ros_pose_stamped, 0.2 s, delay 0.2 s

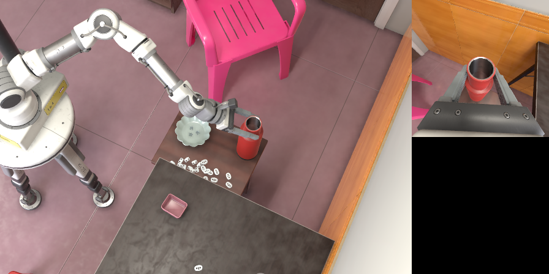R 725 283 237, 76 30 -58, 37 -93 0, 55. Camera 894 -408 1943, -16 32 -93, 90 45 0
pose: {position: {x: 0.7245, y: 0.2830, z: 0.2372}, orientation: {x: -0.872, y: -0.169, z: -0.451, w: 0.088}}
gripper: {position: 0.0552}

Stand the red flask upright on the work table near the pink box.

pose: {position: {x: 0.7249, y: 0.2828, z: 0.3134}, orientation: {x: -0.871, y: -0.168, z: -0.453, w: 0.088}}
gripper: {position: 0.0454}
